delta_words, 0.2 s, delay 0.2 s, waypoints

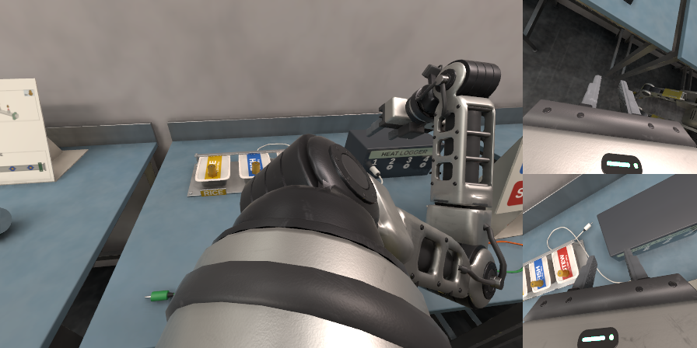R 307 250 492, -8 75 65, 99 13 -3, 49. L -566 317 -185, 2 77 64, 96 -20 20, 32. Base. Head -77 38. Camera 422, 0 61 79, 100 0 0

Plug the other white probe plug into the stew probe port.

R left 30 up 40 away 50 cw 15 tipleft 8 L up 1 tipaway 0 B500500500
